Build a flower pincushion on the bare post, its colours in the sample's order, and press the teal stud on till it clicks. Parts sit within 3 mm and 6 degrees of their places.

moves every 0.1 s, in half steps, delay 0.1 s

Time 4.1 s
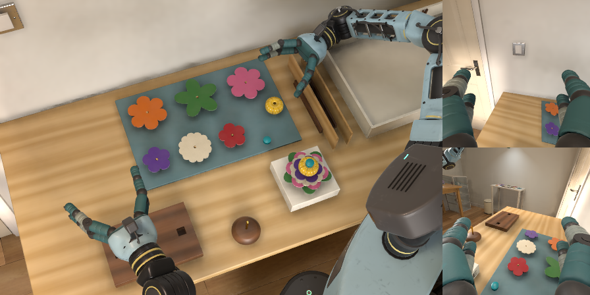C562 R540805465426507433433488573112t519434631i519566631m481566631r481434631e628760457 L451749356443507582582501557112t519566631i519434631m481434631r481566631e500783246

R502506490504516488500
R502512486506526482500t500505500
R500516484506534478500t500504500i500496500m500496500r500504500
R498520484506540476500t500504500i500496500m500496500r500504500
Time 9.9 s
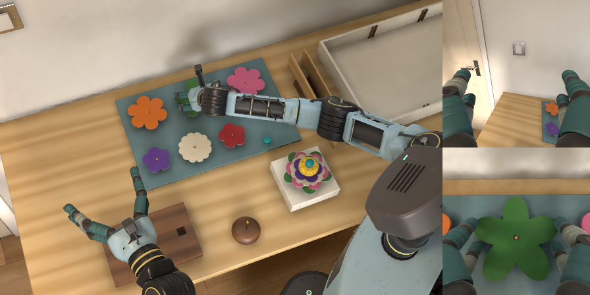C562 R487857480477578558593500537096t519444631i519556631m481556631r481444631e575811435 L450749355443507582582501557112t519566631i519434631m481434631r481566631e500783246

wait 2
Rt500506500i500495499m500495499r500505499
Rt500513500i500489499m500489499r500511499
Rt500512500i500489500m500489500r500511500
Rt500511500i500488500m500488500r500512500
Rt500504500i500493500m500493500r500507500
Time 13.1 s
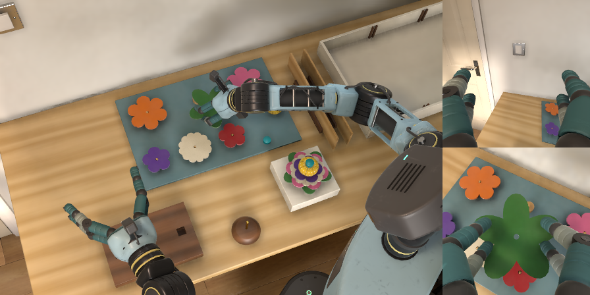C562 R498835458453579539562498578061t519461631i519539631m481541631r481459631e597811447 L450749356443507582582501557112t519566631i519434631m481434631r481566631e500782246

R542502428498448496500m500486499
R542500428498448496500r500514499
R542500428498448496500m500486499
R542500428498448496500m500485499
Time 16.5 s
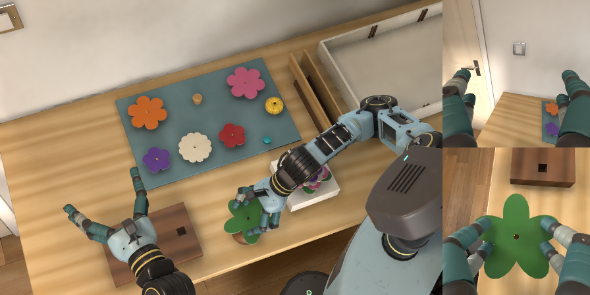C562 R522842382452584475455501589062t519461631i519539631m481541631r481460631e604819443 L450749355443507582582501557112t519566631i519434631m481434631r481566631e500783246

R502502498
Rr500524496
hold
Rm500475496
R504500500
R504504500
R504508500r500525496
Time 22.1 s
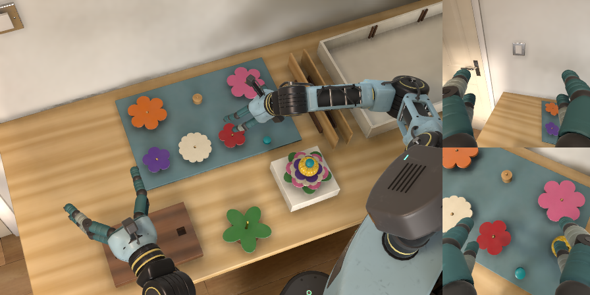C562 R521840461458582539567499574108t519438631i519562631m481562631r481438631e619809451 L451749356443507582582501557112t519566631i519434631m481434631r481566631e500783246

R502506614502552502500
R502508618502550502500
R502514620502546502500e462498500
R502522612504540502500
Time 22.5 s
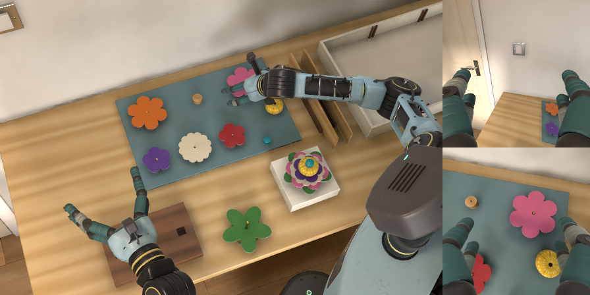C562 R521841479470581550585500552108t519438631i519562631m481562631r481438631e614810451 L451749356443507582582501557112t519566631i519434631m481434631r481566631e500783246

R502528598504532502500
R502532574504522502500
R502536548502512502500
R502530526
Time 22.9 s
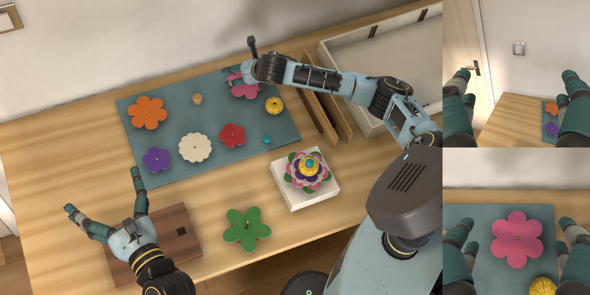C562 R521845494478581555593500537108t519438631i519562631m481562631r481438631e609810450 L450749356443507582582501557112t519566631i519434631m481434631r481566631e500783246

hold
R500508504
hold
hold
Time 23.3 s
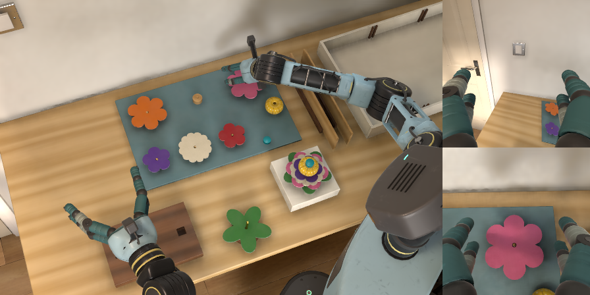C562 R521848497479580555593500536108t519438631i519562631m481562631r481438631e608811450 L451749356443507582582501557112t519566631i519434631m481434631r481566631e500783246

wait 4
R500498498
hold
hold
R502498498
hold
hold
hold
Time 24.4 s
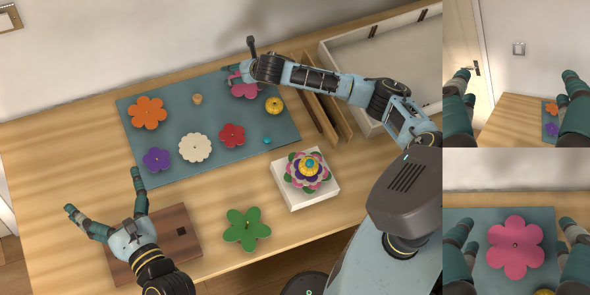C562 R521848497478580556593500536108t519438631i519562631m481562631r481438631e608811450 L451749356443507582582501557112t519566631i519434631m481434631r481566631e500783246

R500514498
R498530498500498500500
R498540498
R498542498
R500534498
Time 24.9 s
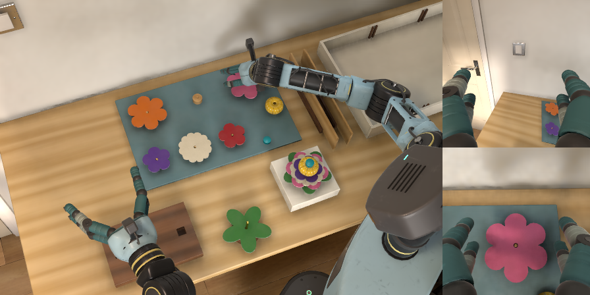C562 R521852497478580555593500537108t519438631i519562631m481562631r481438631e607812449 L451749356443507582582501557112t519566631i519434631m481434631r481566631e500783246

R500526498
R502516500
hold
hold
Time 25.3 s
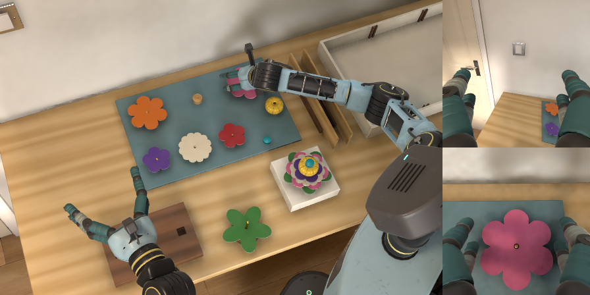C562 R520857497478580555593500537108t519438631i519562631m481562631r481438631e607814448 L451749356443507582582501557112t519566631i519434631m481434631r481566631e500783246

hold
hold
Rt500511500i500488500m500489500r500511500
hold
Rt500511500i500489500m500490500r500510500
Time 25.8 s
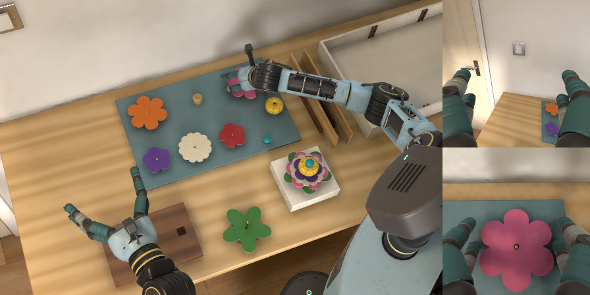C562 R520857497478580555593500537097t519444632i519557632m481557632r481443632e607814448 L451749356443507582582501557112t519566631i519434631m481434631r481566631e500783246

Rt500503500i500499500m500499500r500502500
Rt500505500i500491501m500491501r500509501
Rt500515500i500475500m500474500r500526500
Rt500526499i500458495m500457496r500542496
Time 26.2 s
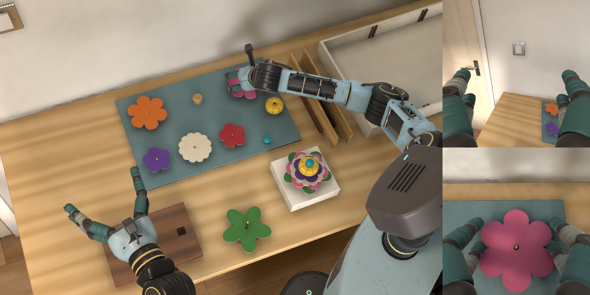C562 R520857497478580555593500537079t519452632i519548632m481551632r481450632e607814448 L451749356443507582582501557112t519566631i519434631m481434631r481566631e500783246

Rt500523498i500462493m500456494r500543494
Rt500490499i500516499m500498499r500502499
Rt500481500m500498498
R502496500r500503498
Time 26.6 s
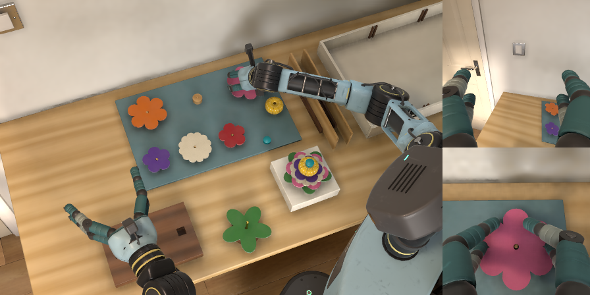C562 R520857497478580555593500537042t519466631i519524631m481549632r481451632e607814448 L451749355443507582582501557112t519566631i519434631m481434631r481566631e500783246

R502488498r500505499
R502472498500498500500m500495499
R502452496m500494500r500506500e502482512
R502432486500492500500m500493500r500506500
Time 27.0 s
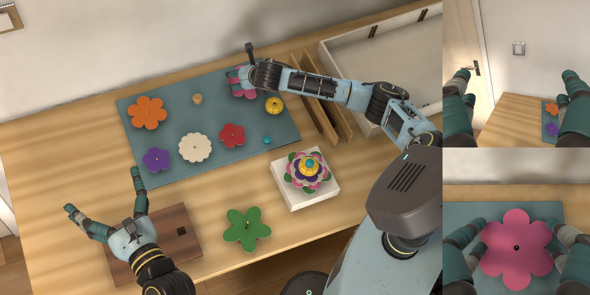C562 R520855496478580555593500537075t519454631i519545631m481549630r481451630e607814448 L450749356443507582582501557112t519566631i519434631m481434631r481566631e500783246

R500412468500482498500r500507500
R500408442498470496500m500492501r500508500
R500418410498460494500r500508501
R500438388498454494500m500491501r500508501
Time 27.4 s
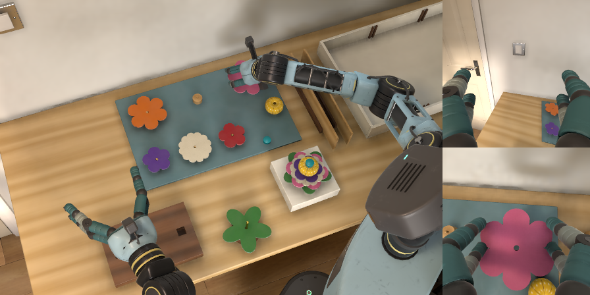C562 R520842491473581553588499547075t519454631i519546631m481549630r481451630e610810451 L450749356443507582582501557112t519566631i519434631m481434631r481566631e500783246

R500462376498450494500r500509501e526490506
R498482376496448494500m500490501e522494504
R498492378496448492500r500510501e518496502
R498498382496448492500m500489501e512500500
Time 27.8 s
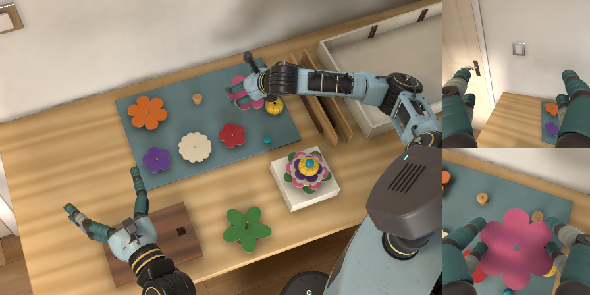C562 R519836472463582544573497568075t519454631i519546631m481549630r481451630e614808452 L451749356443507582582501557112t519566631i519434631m481434631r481566631e500783246

R500500386496448492500r500511501
R500500388496446492500m500488501
R500500390496446494500r500512501
R500500390496446494500m500488501r500513501
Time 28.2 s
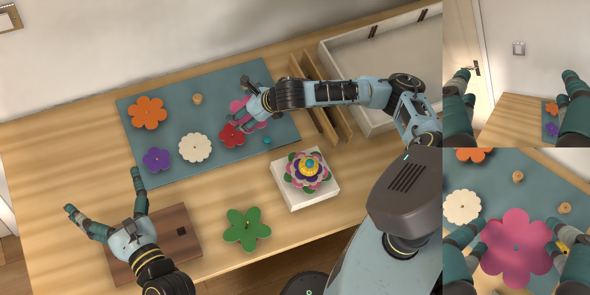C562 R519836454456584531551495586075t519454631i519546631m481548631r481451631e616808452 L451749356443507582582501557112t519566631i519434631m481434631r481566631e500783246

R500500392496448494500m500487501
R500500390496448494500r500514501
R500500390496448494500
R500500390496446494500m500486501
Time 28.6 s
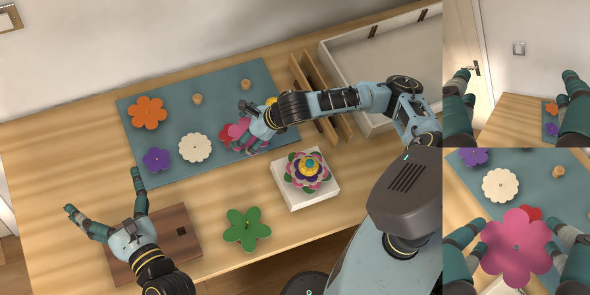C562 R518836437452586517525495597075t519454631i519546631m481548631r481452631e615809451 L450749356443507582582501557112t519566631i519434631m481434631r481566631e500783246

R500500388496446492500r500514501e468508494
R502500386496446492500m500485500r500515500e462510492
R502500380496448494500m500485500e454512488
R502500374496448494500
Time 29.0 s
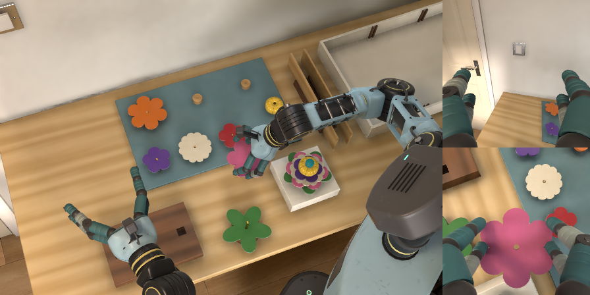C562 R518836419453588502496496600075t519454631i519546631m481548631r481452631e610811450 L450749356443507582582501557112t519566631i519434631m481434631r481566631e500783246

R502500366496448494500m500484500r500516500
R502500364496450494500
R504504364496454494500
R504512378498462496500m500483499r500517499
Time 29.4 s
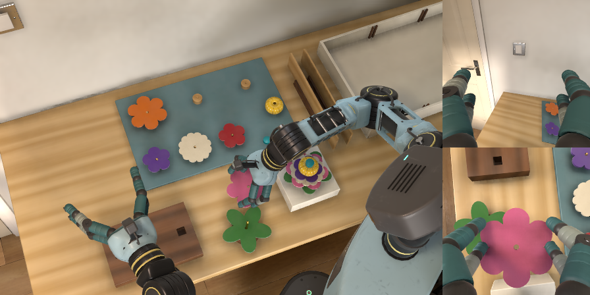C562 R518837398457590488469498595075t519454631i519546631m481548631r481452631e601814447 L450749356443507582582501557112t519566631i519434631m481434631r481566631e500783246

R504522398498472498500
R504530426498484498500
R504532452m500482499r500518499
R504526476m500482500
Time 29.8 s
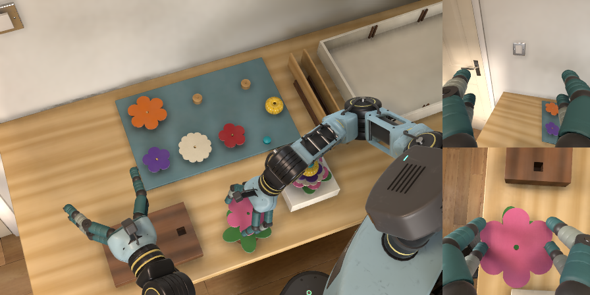C562 R518840382461590481456499590075t519454631i519546631m481548631r481452631e593818441 L450749355443507582582501557112t519566631i519434631m481434631r481566631e500783246

R504516490
Rr500519500
Rm500481500
R502500500
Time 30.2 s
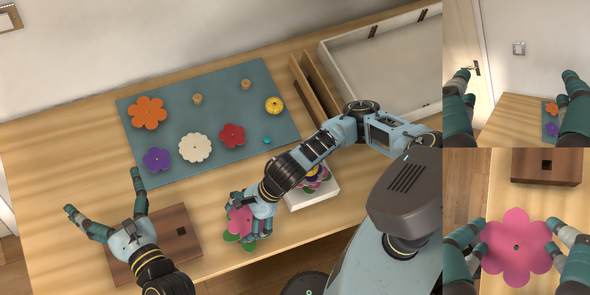C562 R518843380462590481455500589075t519454631i519546631m481548631r481453631e592819439 L450749355443507582582501557112t519566631i519434631m481434631r481566631e500783246

hold
Rm500480499
R502500500r500520499
R502502502
R502506502m500479499
R502512502r500521499
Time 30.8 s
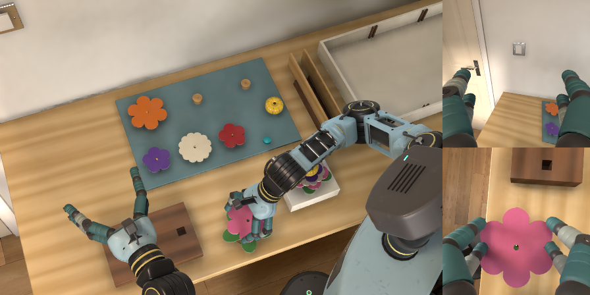C562 R518843380462590481455500589075t519454631i519546631m481547631r481452631e592820439 L450749355443507582582501557112t519566631i519434631m481434631r481566631e500783246

R502514500
R502516500
R502518500m500478499
R502520502r500522499
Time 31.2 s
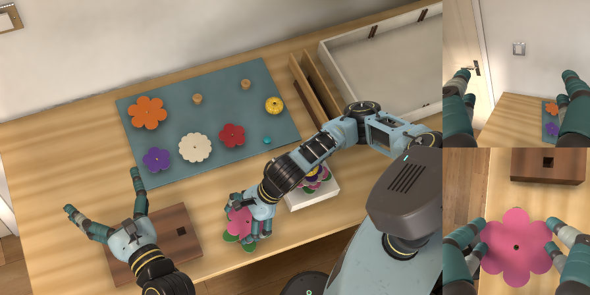C562 R518846380462590481455500589075t519454631i519546631m481547631r481453631e593820439 L450749355443507582582501557112t519566631i519434631m481434631r481566631e500783246

R502526502
R504534500
R502534500m500477499r500523499
R504530500
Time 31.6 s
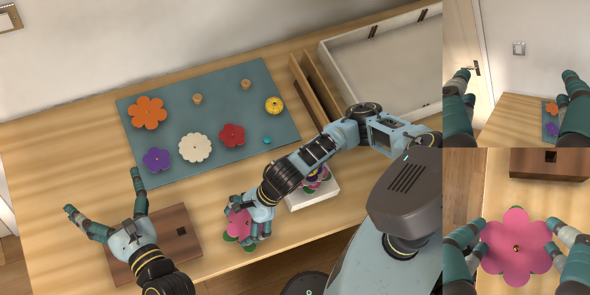C562 R518850380462590481455500589075t519454631i519546631m481547631r481453631e595821439 L450749355443507582582501557112t519566631i519434631m481434631r481566631e500783246

R502522500
hold
Rm500476499
Rr500524499
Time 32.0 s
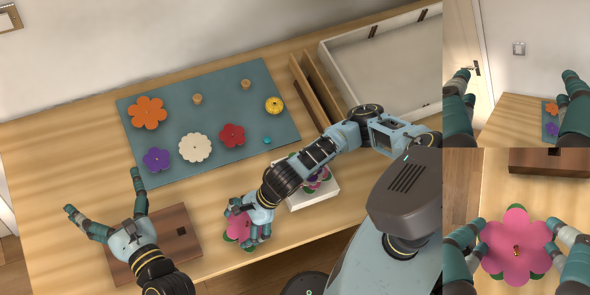C562 R518853380462590481455500589075t519454631i519546631m481547631r481453631e596822438 L450749355443507582582501557112t519566631i519434631m481434631r481566631e500783246

hold
hold
Rt500488500i500512500m500488503r500512503
Rt500485500i500515500m500493505r500506505
Rm500496505r500504505
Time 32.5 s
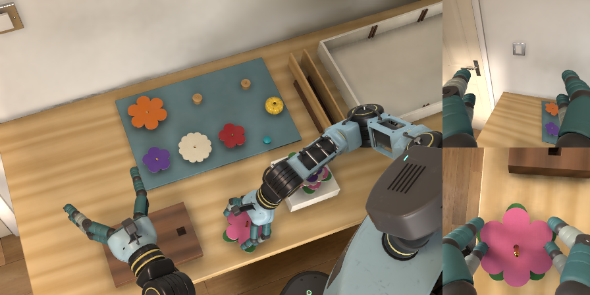C562 R518854380462590481455500589087t519448631i519551631m481548632r481452632e596822438 L450749355443507582582501557112t519566631i519434631m481434631r481566631e500783246

R502500500m500498504r500502504
Ri500503500m500500502r500500502
Rm500502500r500498500
R500490500m500504499r500496499e494492506
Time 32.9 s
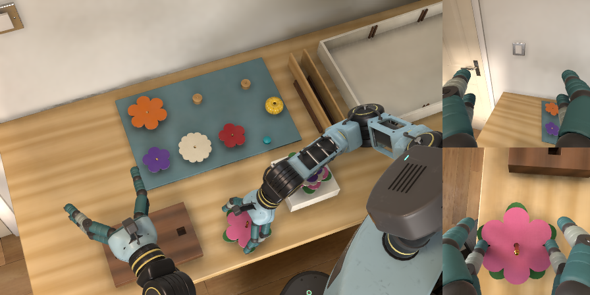C562 R519853380462590481455500589105t519439631i519561631m481550636r481450636e597822438 L451749356443507582582501557112t519566631i519434631m481434631r481566631e500783246

R500468500m500505498r500494498
R498440506m500506497r500493497
R490414520500504502500m500506497r500493497
R476414544500514506500m500506497r500494497
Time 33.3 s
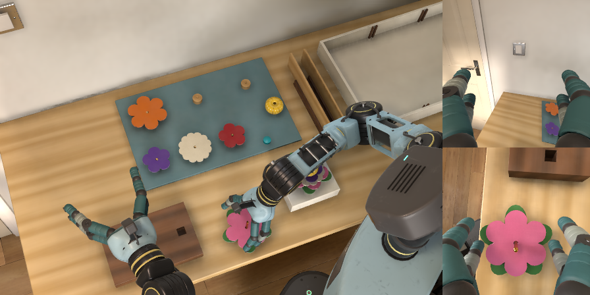C562 R518848381462590481455500589106t519439631i519561631m481555633r481444633e595821439 L450749355443507582582501557112t519566631i519434631m481434631r481566631e500783246

R456434576500526508500
R444462598500538512500m500503499
R440486608500544514500
R440498606500548516500
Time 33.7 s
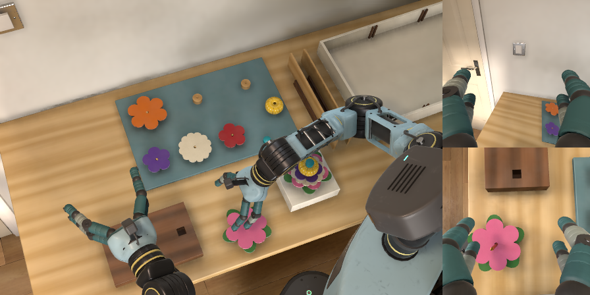C562 R511838392456589486468499595106t519439631i519561631m481560631r481439631e593817442 L450749355443507582582501557112t519566631i519434631m481434631r481566631e500783246

R444504604500550516500e512496508
R446504600500552516500e508498506
R448506598502552516500e502498502
R448508598502552516500
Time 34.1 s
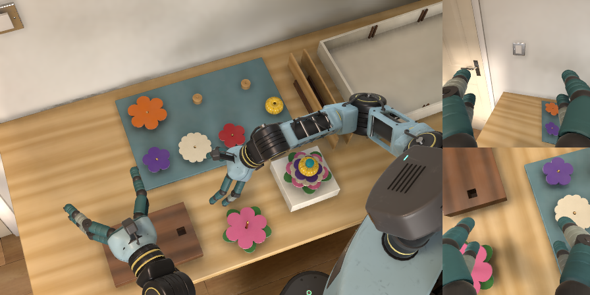C562 R501839408447585499495498600106t519439631i519561631m481561631r481439631e595816443 L450749355443507582582501557112t519566631i519434631m481434631r481566631e500783246

R446508598502552518500
R444512602502550518500
R442518604500548516500
R446524600502542514500
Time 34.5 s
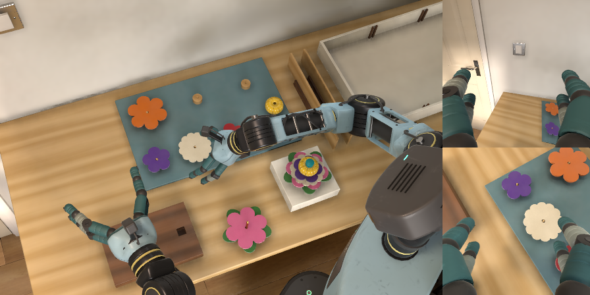C562 R492840424442580515522498598106t519439631i519561631m481561631r481439631e594817442 L450749355443507582582501557112t519566631i519434631m481434631r481566631e500783246

R452532588502534512500
R464538568502524508500e484502490
R476540546502514506500
R488532526
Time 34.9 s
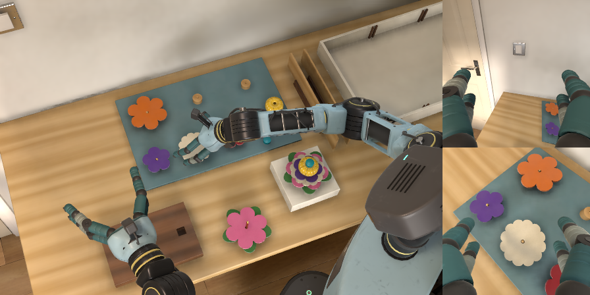C562 R484845438441577525539500592106t519439631i519561631m481561631r481439631e590818440 L450749355443507582582501557112t519566631i519434631m481434631r481566631e500783246

R496522512
hold
hold
hold
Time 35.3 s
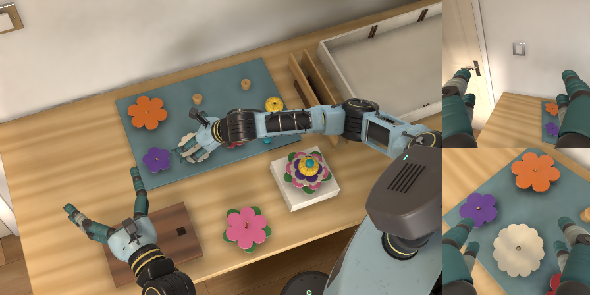C562 R483848440441576527541500591106t519439631i519561631m481561631r481439631e590818439 L450749355443507582582501557112t519566631i519434631m481434631r481566631e500782246

hold
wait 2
R504514502t500501500i500499500m500499500r500501500
R504528504500498500500
R506540506
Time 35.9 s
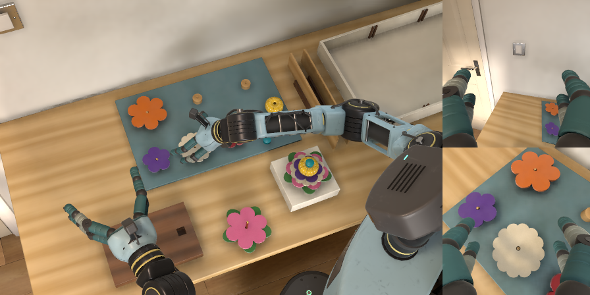C562 R483849440441576527541500591105t519440631i519561631m481561631r481440631e590818439 L450749355443507582582501557112t519566631i519434631m481434631r481566631e500782246

R504540504
R504534502
R504526500
R502514500
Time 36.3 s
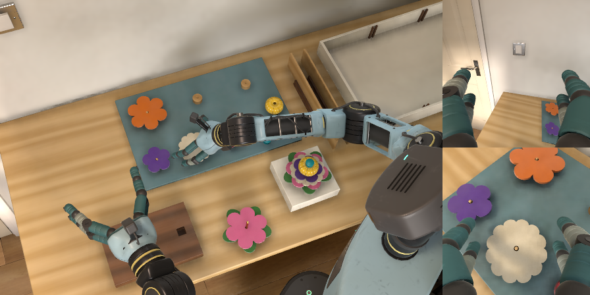C562 R483856441441576526540500592104t519440631i519560631m481560631r481440631e592820438 L450749356443507582582501557112t519566631i519434631m481434631r481566631e500782246

hold
hold
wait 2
Rt500512500i500489500m500489500r500512500
hold
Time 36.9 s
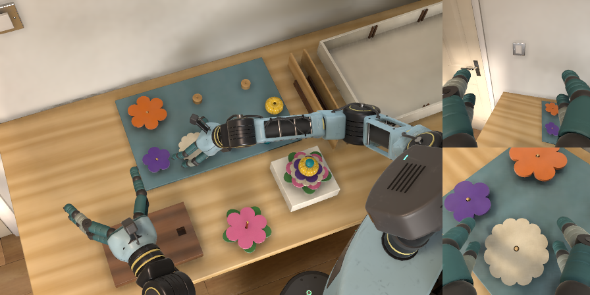C562 R483857441441576526540500592104t519440631i519560631m481560631r481440631e592820438 L450749355443507582582501557112t519566631i519434631m481434631r481566631e500783246

Rt500511500i500489500m500489500r500511500
Rt500503500i500495500m500495500
Rt500510501i500483501m500481501r500518501
Rt500519499i500469498m500466498r500534498
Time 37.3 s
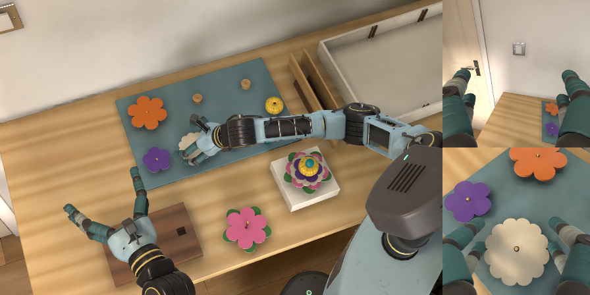C562 R483857441441576526540500592080t519453631i519549631m481552631r481449631e592820438 L450749355443507582582501557112t519566631i519434631m481434631r481566631e500783246

Rt500520499i500468497m500462497r500537497
Rt500493500i500510499m500495500r500504500
Rt500485500
Rm500494500r500505500
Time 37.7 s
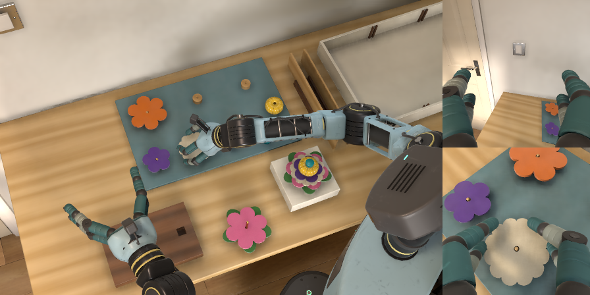C562 R483857441441576526540500592039t519468631i519523631m481550631r481450631e592820438 L450749355443507582582501557112t519566631i519434631m481434631r481566631e500782246

Rm500492500r500507500
Rm500491500r500509500
Rm500490500
Rm500490500r500511500
R504496500m500489500
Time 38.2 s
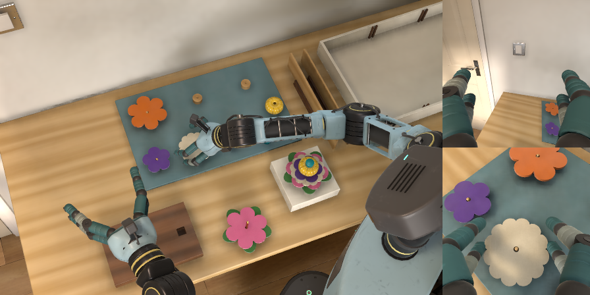C562 R483857441441576526540500592075t519454631i519546631m481550630r481449630e592820438 L450749355443507582582501557112t519566631i519434631m481434631r481566631e500782246

R504488500m500488500r500512500
R504474500500498500500m500487500r500513501
R502456500m500486500r500514501
R506436492500494500500m500485501r500515501e498480518
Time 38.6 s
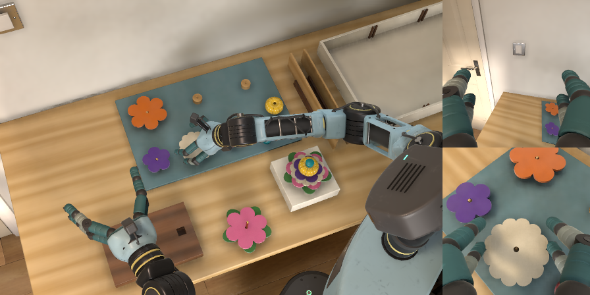C562 R484855441441576526539500592076t519454631i519546631m481550630r481449630e592820438 L450749356443507582582501557112t519566631i519434631m481434631r481566631e500783246

R514418478500486500500r500516501e502474526
R528412454500474500500m500484501r500517501
R544418428500464498500m500483501r500518501
R556438408500456498500m500482501r500518501
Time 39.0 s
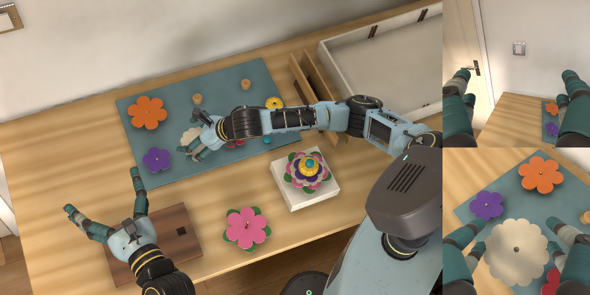C562 R486843437439576521532499595076t519454631i519546631m481550630r481450630e592817442 L450749356443507582582501557112t519566631i519434631m481434631r481566631e500783246

R564460398500452498500m500481501r500519501
R564478394498450496500m500480500r500520500
R564490394498448496500m500479500e534496512
R564496394498448496500r500521500e530496510
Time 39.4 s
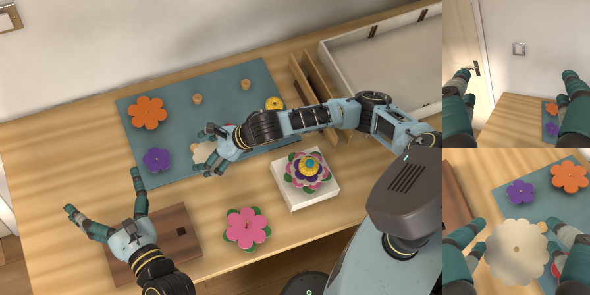C562 R495836421436577506507499600076t519454631i519546631m481550630r481450631e598816444 L451749355443507582582501557112t519566631i519434631m481434631r481566631e500783246

R566500392498448496500m500478500r500522500e528498508
R568502390498448496500m500477500r500523500e522500504
R570500386498448498500m500476500e518502502
R570504386498452498500m500475500r500524500
